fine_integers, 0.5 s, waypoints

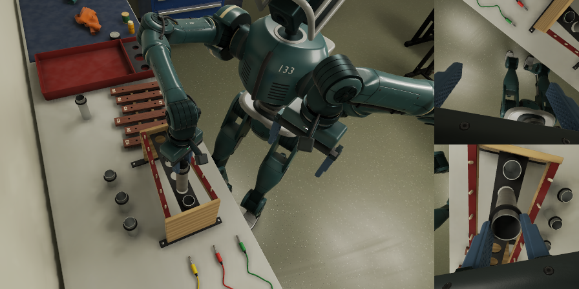R 495 1 316, -1 0 -100, 100 1 -1, 35. L 402 249 523, 0 0 -100, 0 -100 0, 110. Base. Camera 820 317 1029, -50 -32 -80, -65 76 10
49456,101,31593,-22082,-22325,128,3466,40159,24872,52270,-31415,7,5,11000,0,0,0

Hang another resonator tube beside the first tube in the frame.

49427,125,24505,-22080,-22334,111,2587,40134,24884,52277,-31416,6,2,11000,-3,-2,0
